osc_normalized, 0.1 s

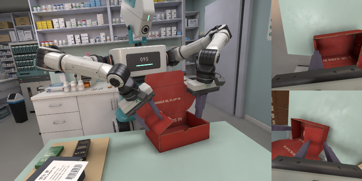R 417 -89 959, -20 50 -84, -1 -86 -51, 60. L 432 129 949, -20 2 -98, -2 -100 -2, 0. Base. Camera 938 -318 1242, -92 29 -24, 32 94 -9

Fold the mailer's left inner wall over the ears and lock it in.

[0.000, 0.013, -0.030, -0.091, 0.001, -0.001, 0.06, 0.000, 0.000, 0.000, 0.000, 0.000, 0.000, 1.00, 0.000, 0.000, 0.000]
